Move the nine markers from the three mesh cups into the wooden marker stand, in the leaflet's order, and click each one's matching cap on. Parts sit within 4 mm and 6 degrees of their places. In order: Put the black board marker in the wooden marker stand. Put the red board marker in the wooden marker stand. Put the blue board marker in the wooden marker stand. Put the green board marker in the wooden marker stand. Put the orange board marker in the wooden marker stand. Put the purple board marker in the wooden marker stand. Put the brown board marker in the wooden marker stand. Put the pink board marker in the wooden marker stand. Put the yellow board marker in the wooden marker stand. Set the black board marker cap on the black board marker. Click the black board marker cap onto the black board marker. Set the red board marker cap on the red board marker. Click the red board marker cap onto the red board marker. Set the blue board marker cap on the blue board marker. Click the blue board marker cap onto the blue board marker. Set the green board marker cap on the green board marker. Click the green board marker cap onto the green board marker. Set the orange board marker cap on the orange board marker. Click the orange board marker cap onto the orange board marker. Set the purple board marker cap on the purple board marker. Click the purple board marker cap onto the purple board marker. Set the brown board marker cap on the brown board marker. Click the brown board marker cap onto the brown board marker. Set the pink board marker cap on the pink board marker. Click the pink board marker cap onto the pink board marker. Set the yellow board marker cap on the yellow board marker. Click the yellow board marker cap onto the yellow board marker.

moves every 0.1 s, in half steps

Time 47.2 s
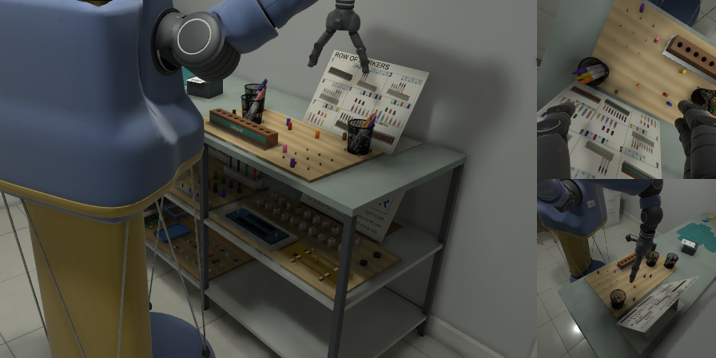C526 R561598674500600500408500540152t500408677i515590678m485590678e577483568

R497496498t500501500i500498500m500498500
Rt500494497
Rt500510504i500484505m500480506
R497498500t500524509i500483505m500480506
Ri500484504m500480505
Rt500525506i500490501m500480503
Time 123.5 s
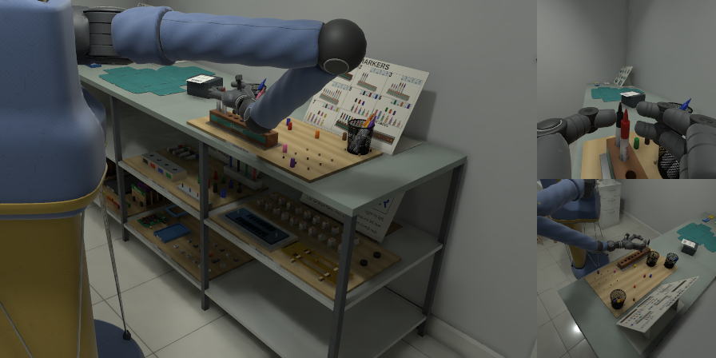C526 R467628693464500593593501536027t500474660i515524662m485524662e539558539

Rt500462520i500542520m500542520
Rt500445515i500555515m500555515
Rt500452505i500549505m500549505
Rt500470498i500528498
Rt500486497i500513497m500513497
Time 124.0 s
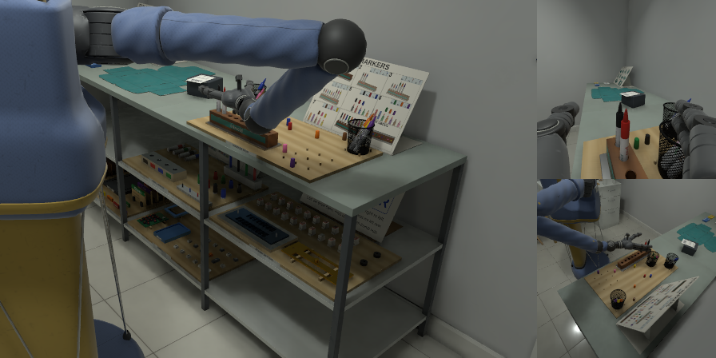C526 R467628693464500593593501536152t500412678i515587679m485587679e539558539

hold
Rt500497499
Rt500495497i500501499m500501499
Rt500511505i500489504m500489504
Rt500513506i500489504m500489504
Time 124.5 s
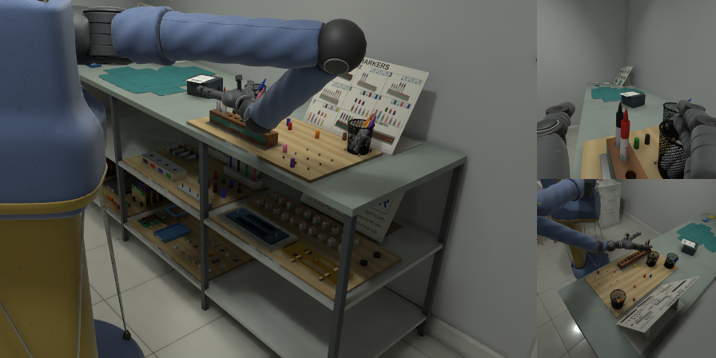C526 R467628693464500593593501536152t500408676i515588679m485588678e539558539

Rt500513505i500489503m500489503
Rt500514504i500492502m500489503
Rt500514504i500493502m500489503
Rt500514503i500493501m500489502
Rt500514503m500489502
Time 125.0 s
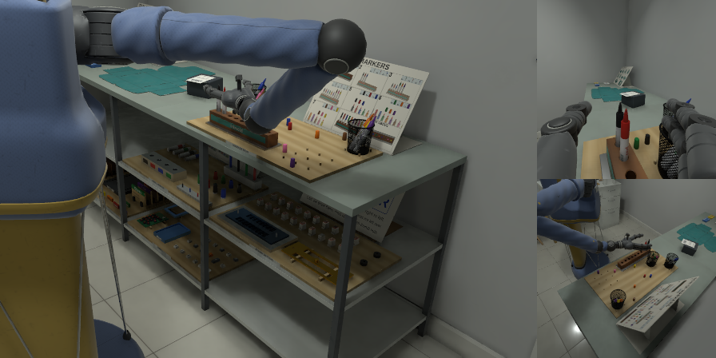C526 R467628693464500593593501536114t500433685i515572683m485569684e539558539

Rt500513502m500489502
Rt500512501i500496500m500489501
Ri500496500m500489501
Rt500506500i500496500m500489501
Rt500506500i500496500m500489500
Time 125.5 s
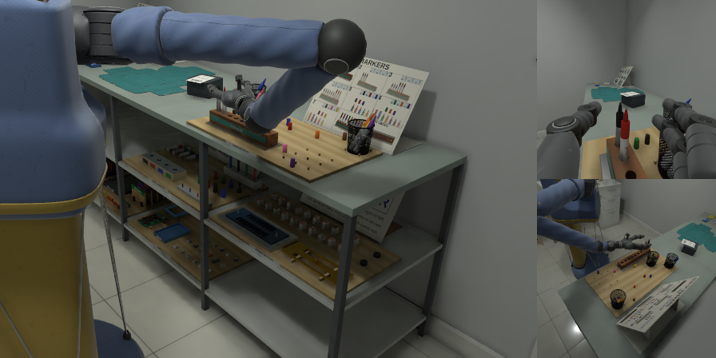C526 R467628693464500593593501536091t500447686i515567683m485554686e539558539

R500490497499500494500t500504500m500493500
R503478490500498487500t500503500m500493500
R506464482499496479500t500503500i500498500m500493500
R509454479498496470500i500498500
R512450481497494465500m500493500e471454437
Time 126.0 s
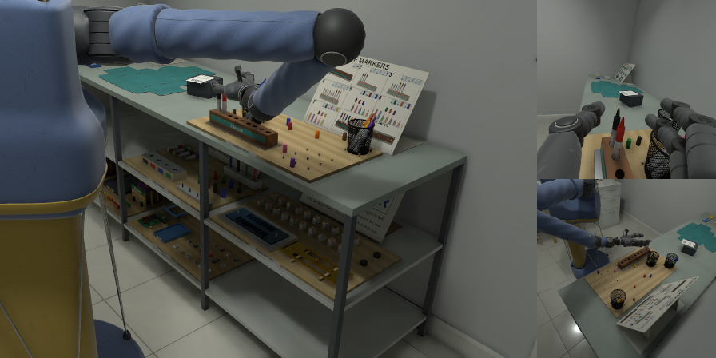C526 R469621690462507592591485538077t500453686i515563683m485542686e536551530

R517450488498494463500t500502500i500498500m500494500
R518452496498492463500t500502499m500494499
R519456502497490462500m500495499
R519462508498488463500t500501499i500498499m500496499
R520466513498488463500t500503499m500496499
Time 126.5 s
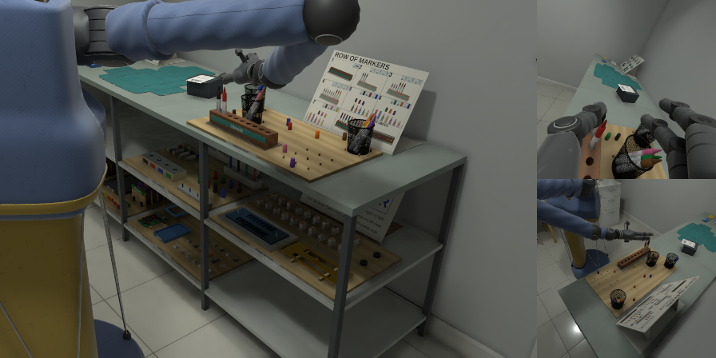C526 R475610690459521589577456546069t500456685i515561683m485534685e530538519

R521470519498488463500t500504499
R521474522500486464500t500504499i500497500m500497499
R520480526500484464500t500504499i500497500m500497499
R519484528500484464500t500504499i500497500e506484528
R518486529500484464500t500504499i500498500m500498499e509486525
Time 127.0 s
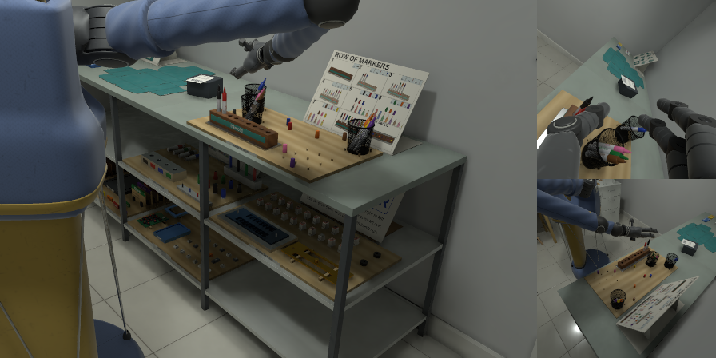C526 R480606696457535583552434555059t500462684i515557682m485530683e529530523

R515486527499482466500t500504499i500498500m500498499
R516490528500482467500t500504499m500498499
R515492529500480467500t500503499m500498499
R515492529500480467500t500503499m500498499
R514494528500478467500t500503499i500499500m500498499
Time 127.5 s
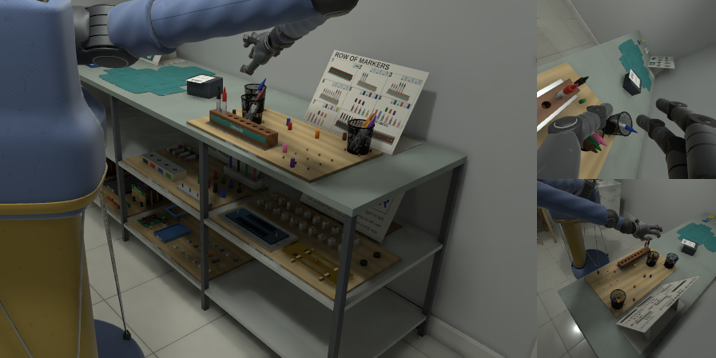C526 R485604704455548575519423560052t500467682i515556682m485527682e531526533

R514494528502478468500t500503499m500498499
R514494528500476470500t500503499m500498499
R511496529499476472500t500503499m500498499
R511496529500476470500t500502499m500498499
R511496529502474471500t500502499m500498499
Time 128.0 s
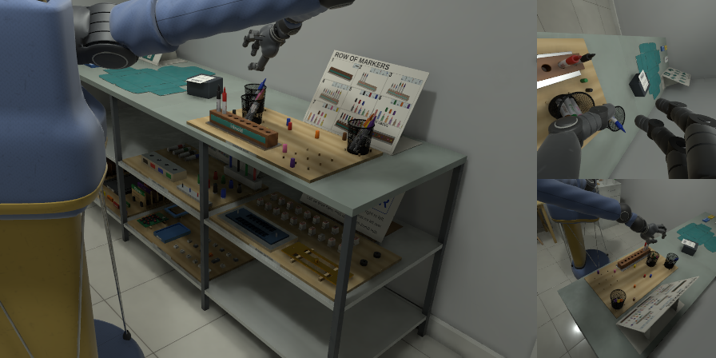C526 R488604711454559567487421560047t500471681i515556682m485524680e534524545

R512498527501472473500t500502499m500498499
R512498527500472474500t500502499m500498499
R511498529501472476500t500502499m500498499
R511498529501470476500t500502499m500498499
R511498529501470476500t500502499m500498499
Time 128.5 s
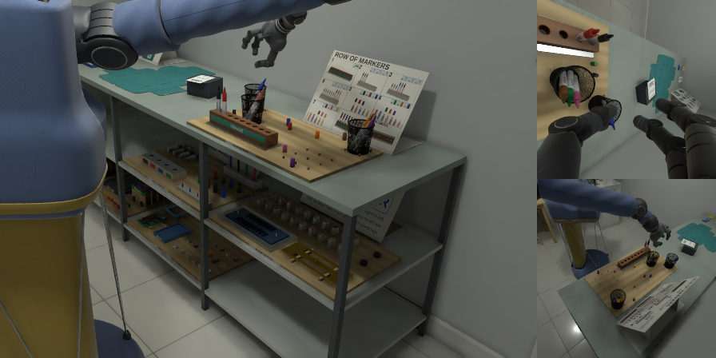C526 R492605719453570554451428549042t500474679i515556682m485522679e536523560

R511498529503470477500t500502498i500499499
R511500529502468478500t500502498
R510500526500468480500t500502498e509520567
R509500525501472483500t500502499i500498500e508524562
R507500523502474484500i500498500
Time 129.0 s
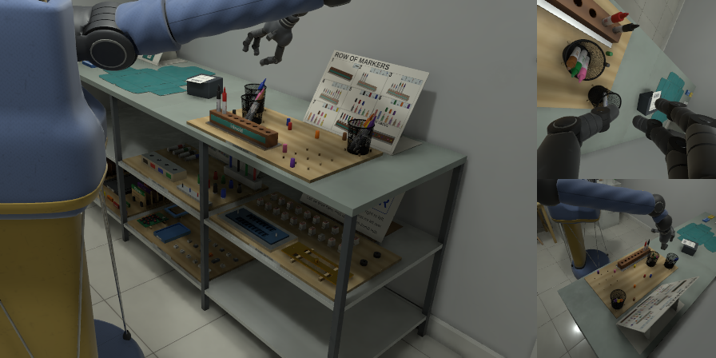C526 R495606727452577542427438530037t500477677i515554681m485521678e537526576

R507500521503476487500
R505498516501478488500
R505498516500480490500i500499499
R505498516500480490500
R507500518502480491500i500499499e490484548
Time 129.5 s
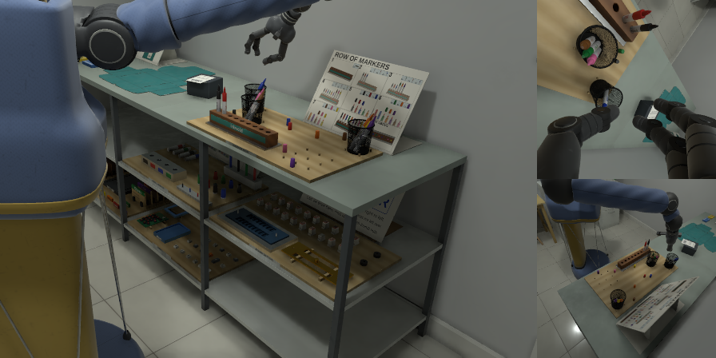C526 R497607732452581533417446514036t500478677i515552681m485521678e536524589

R507500518502480491500i500498500e490488548
R505502516502478491500i500497500
R507502518502478491500
R508500519502476491500i500498499
R507502521502474491500
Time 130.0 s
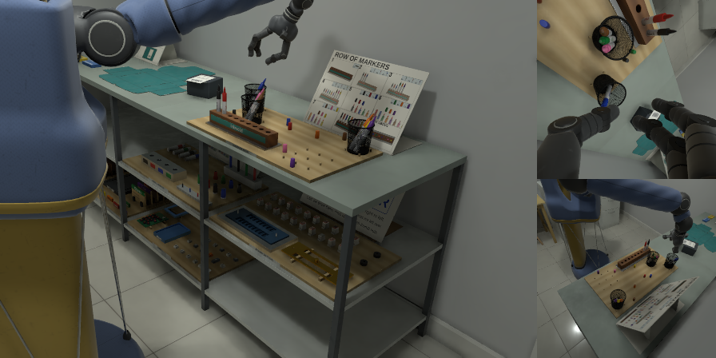C526 R500609737452585524412452494034t500478677i515548680m485521678e531515602

R509504525502472491500i500499499
R511506529503468492500i500499499
R512510530503466492500i500498499
R511514531503464492500i500498499
R511516531503462492500i500498499
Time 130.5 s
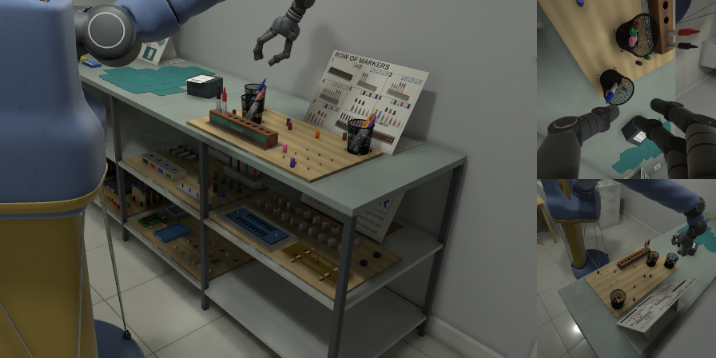C526 R503613745453587511416458466033t500478677i515546679m485521678e518502622

R511520531504462495500
R511526531502464497500
R511534529502464497500
R508538522504466498500
R506538515503470500500
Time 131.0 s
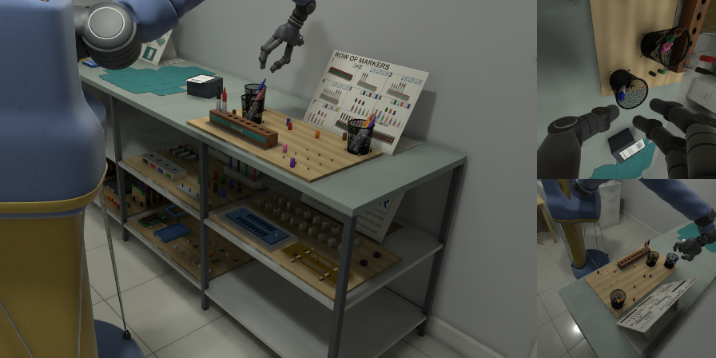C526 R506622753453588496431461439032t500478677i515545678m485521678e504500646

R504532505503478500500
R499522502503486500500
R497510498503492500500
hold
hold
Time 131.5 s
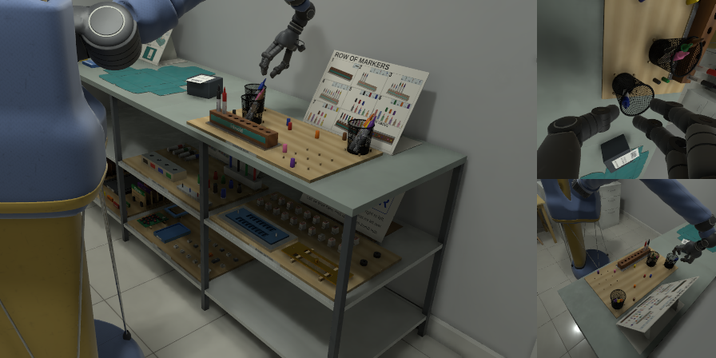C526 R506627754454588492438462432032t500478677i515545678m485521678e500503653

hold
hold
R495510494500502500500
R490524490500504500500
R490526490
R489520494501502498500
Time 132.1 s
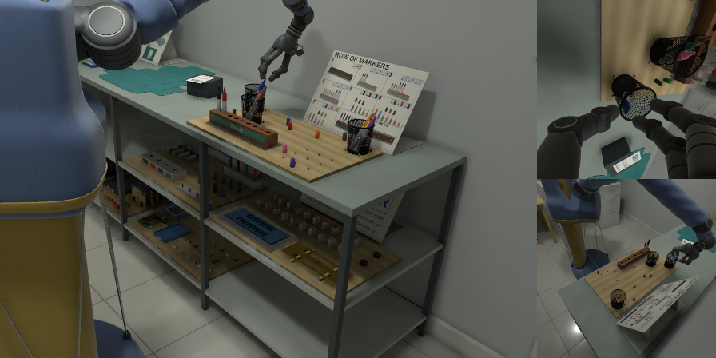C526 R505631753453588493436461433032t500478677i515545678m485521678e502505652

R488516496
R488514496
hold
hold
hold
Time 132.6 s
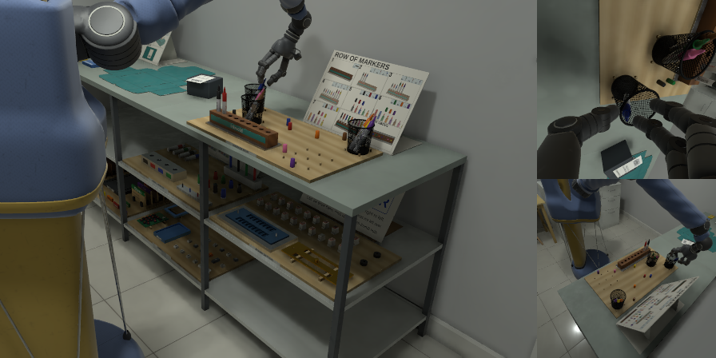C526 R503634752454589494436462433032t500478677i515545678m485521678e503506652

hold
hold
hold
R498496496
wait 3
Rt500503501m500497500
hold
Rt500504500m500497500
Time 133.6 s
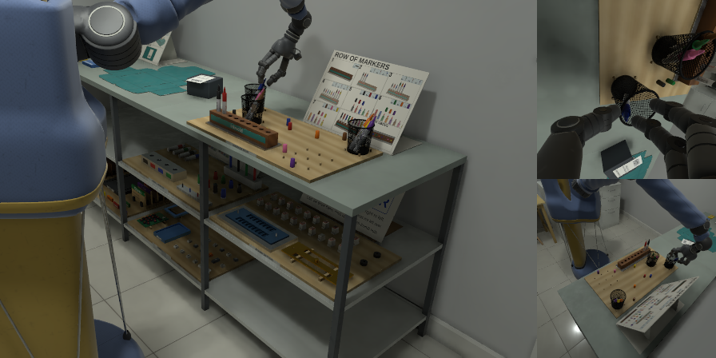C526 R503634752454589494436462433029t500480678i515545678m485518678e503506652

Rt500505499m500497500
Rt500505499m500496500
Rt500505499
Rt500505499m500496499
Rt500505499m500495499
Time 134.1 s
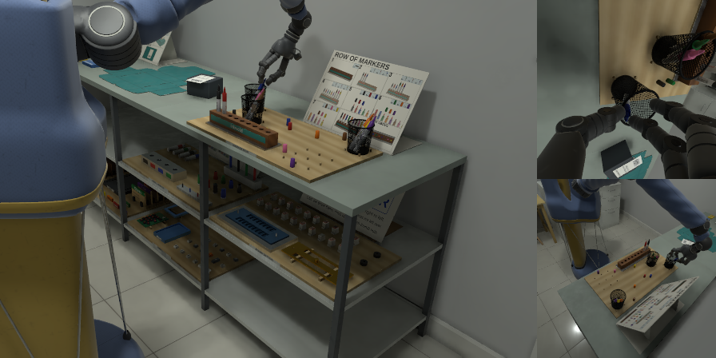C526 R503634752454589494436462433019t500487676i515545678m485514678e503506652

hold
Rm500496499
Rm500495499
Rt500502500m500495498
Rm500494497
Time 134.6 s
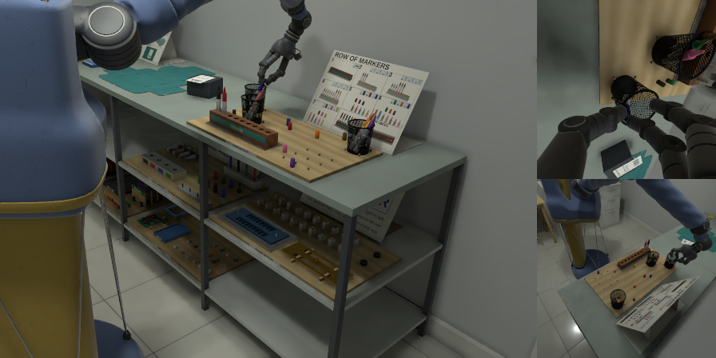C526 R503634752454589494436462433016t500489676i515545678m485510678e503506652

hold
R497494498t500503500m500494498
R500482497500500497500m500495498
R501468498501500496500
R498450499500500490500
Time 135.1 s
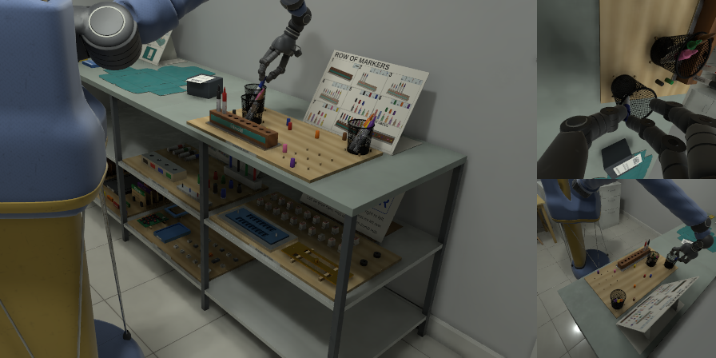C526 R504631752456590494435464433015t500490677i515545678m485509677e502504651

R497438498501500483500
R491422498503500477500
R490410497504500472500
R485402496503500467500
R484400495503500467500e435424495
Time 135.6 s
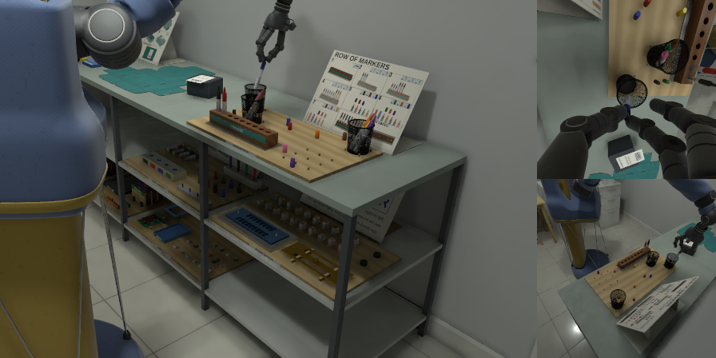C526 R502612752475597497429480433015t500490677i515545678m485509677e490484646

R481404495502498468500e449444494
R482416497502498471500e464462495
R482434497501500476500e476478499
R485450496499500482500e486490505
R490470497
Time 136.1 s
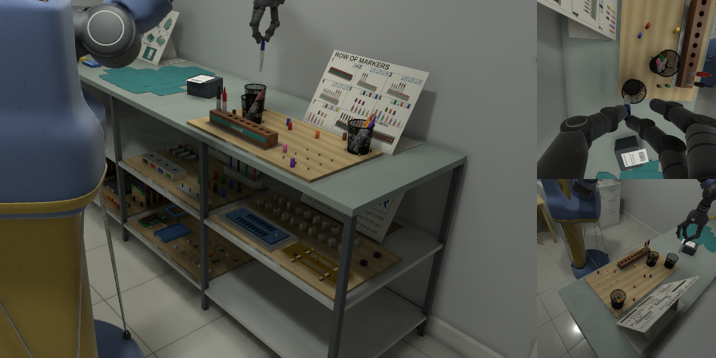C526 R499592751499600500427499432015t500490677i515545678m485509677e483472641

hold
R497498498
hold
R495496494
R487500475e523514487
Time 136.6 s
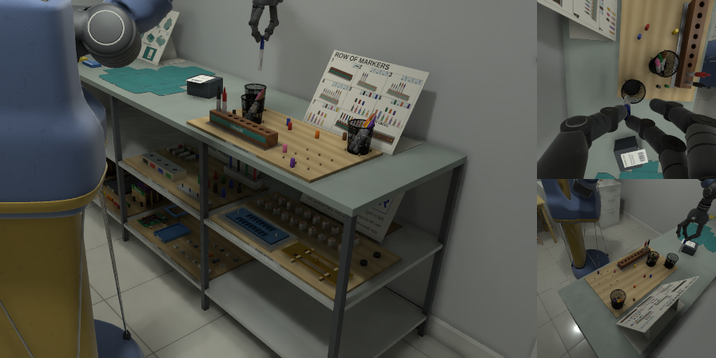C526 R498592751499600499427499432015t500490677i515545678m485509677e482472641

R478504453e550522465
R467508429500498500500e571532444
R459508413501496498500e566524435
R454512403500490497500e548510431
R450510401498484496500
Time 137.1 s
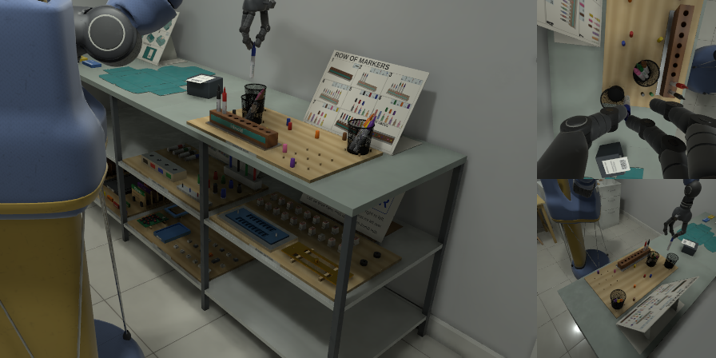C526 R489595730501600501430502428015t500490677i515545678m485509677e497475624

R450512398497480498500
R450512398497480498500
R451512396497480498500
R452510399497480498500
R455508407497482498500
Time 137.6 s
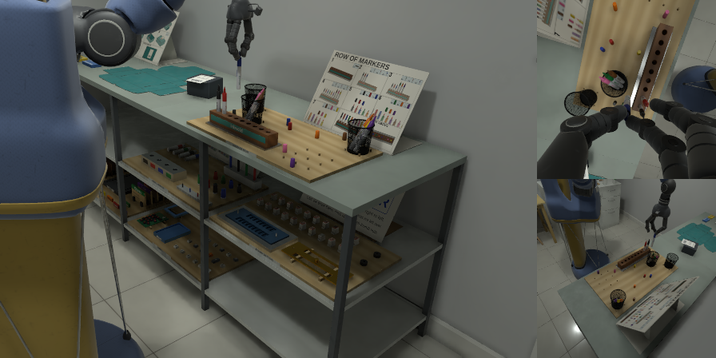C526 R479598706504600501443503418015t500490677i515545678m485509677e504474605

R460506418497486498500
R469516438498490499500
R480532457497494500500
R490554477497496500500
R494568488
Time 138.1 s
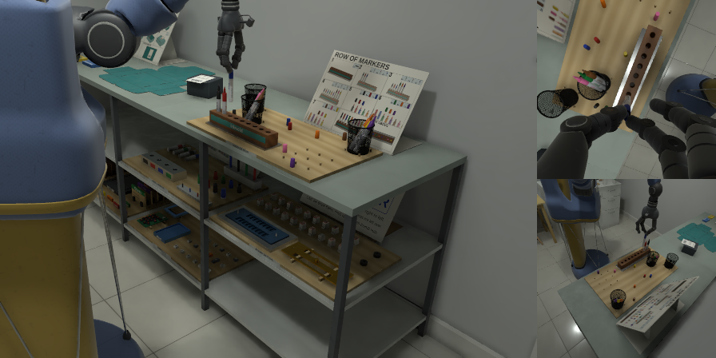C526 R472608692506600500451503413015t500490677i515545678m485509677e509477599

R496560495
R498540496
R496516495
hold
hold
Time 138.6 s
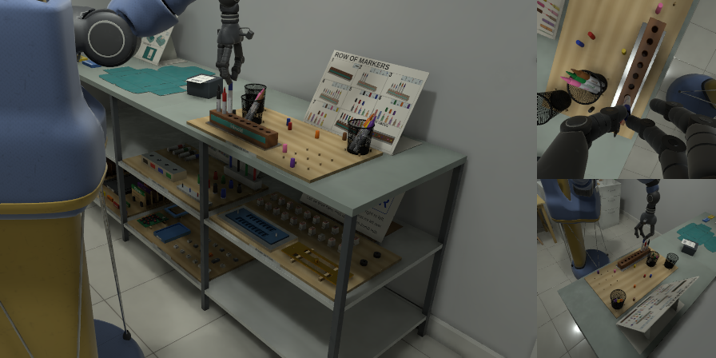C526 R472616691506600500451503413015t500490677i515545678m485509677e511481602

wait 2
R498498499
R498498499
R498498499
R498498499
hold
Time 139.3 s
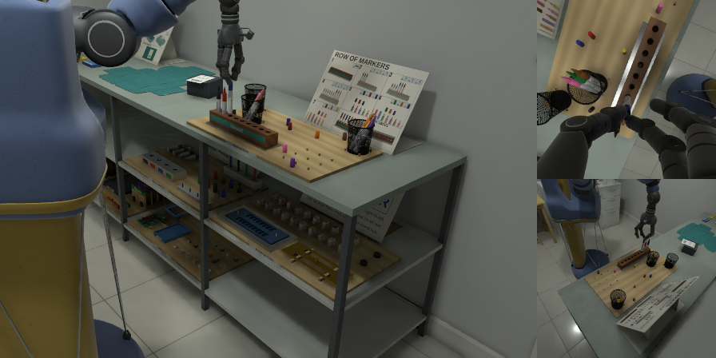C526 R472616691506600500451503413015t500490677i515545678m485509677e511482603

hold
R497500500
R497504500
R497508498
R497508498
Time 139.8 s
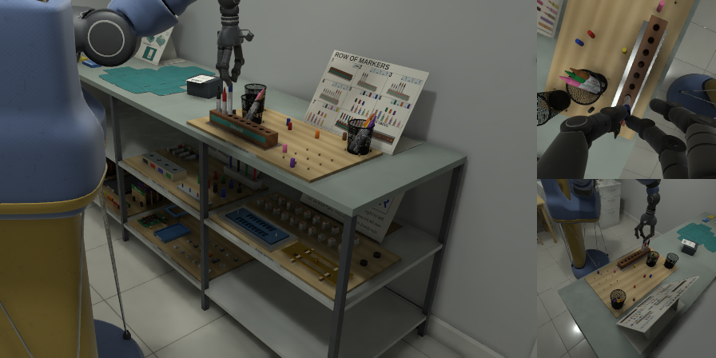C526 R472618691506600500451503413015t500490677i515545678m485509677e512482604

R498508499
R498508499
R497510498
R497510498
hold
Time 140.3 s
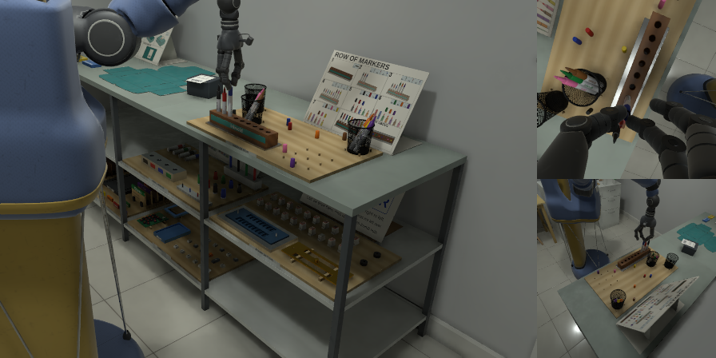C526 R472621692506600500451503413015t500490677i515545678m485509677e512484605

hold
hold
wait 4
R498506496
R498516496
R498524499
